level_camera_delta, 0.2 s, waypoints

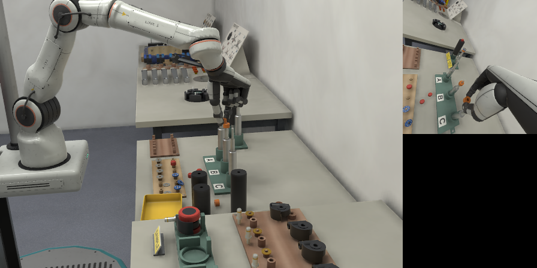R 59 465 1381, 0 100 0, 56 0 83, 6, tips 21 48 176, 23 85 177, 10 64 89, -14 60 79, -31 59 73. Base. Camera 701, -1 35 94, 100 3 0

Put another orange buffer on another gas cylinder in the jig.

R525486478500500500494t501509498i501491497m500499500r500500500l501500501
